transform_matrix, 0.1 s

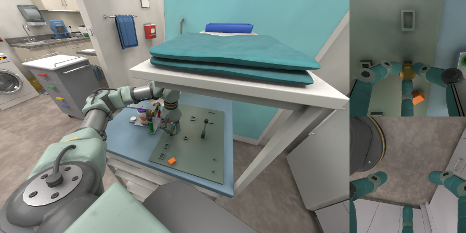R 233 -441 56, 0 0 -100, -3 -100 0, 70, tips 0 -43 147, 38 22 147, -37 21 147. L 423 292 44, 0 0 -100, -72 69 0, 21, tips 0 18 147, 16 -9 146, -16 -10 147. Base. Head 34 40. Camera 94 47 482, 63 43 -65, 56 -83 0
right matrix: 0.999 -0.033 -0.002 0.233 -0.033 -0.999 -0.002 -0.441 -0.001 0.002 -1.000 0.056; gripper: 0.070; thumb: 0.000 -0.043 0.147; index: 0.038 0.022 0.147; middle: -0.037 0.021 0.147
left matrix: -0.692 -0.721 0.001 0.423 -0.721 0.692 0.002 0.292 -0.002 0.000 -1.000 0.044; gripper: 0.021; thumb: 0.000 0.018 0.147; index: 0.016 -0.009 0.146; middle: -0.016 -0.010 0.147
base: 0.000 0.000 0.000
head: 0.599 0.699

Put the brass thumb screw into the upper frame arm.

right matrix: 0.999 -0.034 -0.002 0.234 -0.034 -0.999 -0.002 -0.441 -0.002 0.002 -1.000 0.056; index: 0.037 0.022 0.146; middle: -0.037 0.022 0.147
left matrix: -0.692 -0.721 0.001 0.423 -0.721 0.692 0.002 0.291 -0.002 0.000 -1.000 0.050; gripper: 0.006; thumb: 0.000 0.009 0.143; index: 0.008 -0.004 0.142; middle: -0.005 -0.002 0.142
